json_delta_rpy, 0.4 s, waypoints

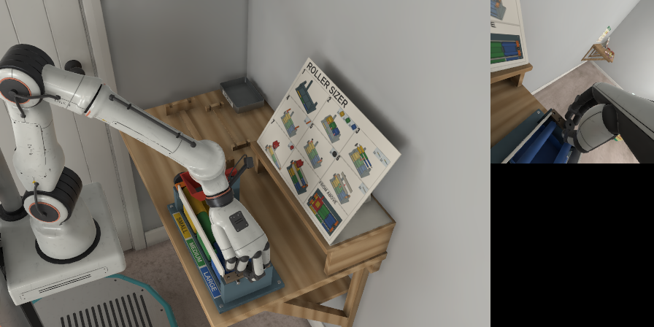R 452 -301 119, -1 0 -100, 26 -97 -1, 20, tips 23 46 176, 34 88 178, 8 86 177, -14 60 80, -31 59 72. Base. Camera 135 -995 1232, 28 65 -71, 92 -39 2

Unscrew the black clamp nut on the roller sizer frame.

{"arm": {"position": {"x": 0.5, "y": -1.5, "z": 1.9}, "rotation": {"roll": 0.0, "pitch": -0.5, "yaw": -31.1}, "grip": 0.19, "thumb": {"thumb_x": 0.1, "thumb_y": -2.8, "thumb_z": 0.2}, "index": {"index_x": 0.2, "index_y": 2.6, "index_z": 0.3}, "middle": {"middle_x": 0.0, "middle_y": 3.3, "middle_z": 0.1}, "ring": {"ring_x": -0.6, "ring_y": -0.3, "ring_z": 0.1}, "little": {"little_x": 0.0, "little_y": 0.0, "little_z": 1.0}}, "base": {"forward": -0.2, "left": 0.6, "turn_left": 0.0}}
